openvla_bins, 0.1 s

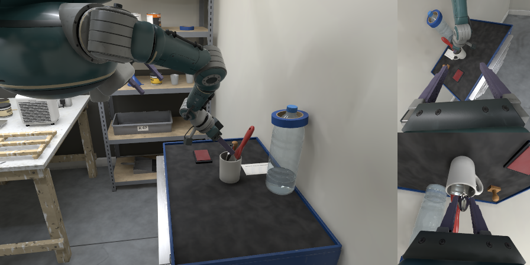R 109 60 997, 59 59 55, -35 -42 84, 28. L -164 -166 940, 68 73 4, -62 61 -49, 80. Camera 600, 1 -91 -42

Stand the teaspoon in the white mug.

128 128 128 128 128 128 136 128 128 128 128 128 128 255
